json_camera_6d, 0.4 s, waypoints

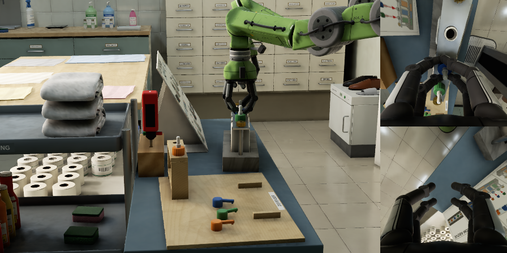R 184 -150 1925, 2 97 26, -70 19 -69, 30, tips 19 -23 146, 18 23 147, -18 23 147, -18 -23 147. L 145 -47 1640, 2 97 25, 100 -3 7, 0, tips 22 0 144, 18 -10 147, -18 0 142, -18 10 146. Base. Camera 519, -1 -97 -26
{"right": {"position": [0.184, -0.150, 1.925], "rotation": [0.715, 0.167, -0.679, -0.699, 0.195, -0.688], "gripper": 0.030, "thumb": [0.019, -0.023, 0.146], "index": [0.018, 0.023, 0.147], "middle": [-0.018, 0.023, 0.147], "ring": [-0.018, -0.023, 0.147]}, "left": {"position": [0.145, -0.047, 1.640], "rotation": [-0.077, -0.253, 0.964, 0.997, -0.035, 0.070], "gripper": 0.000, "thumb": [0.022, 0.000, 0.144], "index": [0.018, -0.010, 0.147], "middle": [-0.018, 0.000, 0.142], "ring": [-0.018, 0.010, 0.146]}, "base": [0.000, 0.000, 0.000]}

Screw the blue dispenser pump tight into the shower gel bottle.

{"right": {"position": [0.184, -0.150, 1.925], "rotation": [0.715, 0.167, -0.679, -0.699, 0.194, -0.688], "gripper": 0.030, "thumb": [0.019, -0.023, 0.146], "index": [0.018, 0.023, 0.147], "middle": [-0.018, 0.023, 0.147], "ring": [-0.018, -0.023, 0.147]}, "left": {"position": [0.146, -0.049, 1.640], "rotation": [-0.071, -0.254, 0.965, 0.997, -0.033, 0.064], "gripper": 0.026, "thumb": [0.020, 0.022, 0.146], "index": [0.018, -0.023, 0.146], "middle": [-0.018, -0.023, 0.146], "ring": [-0.018, 0.023, 0.146]}, "base": [0.000, 0.000, -0.001]}
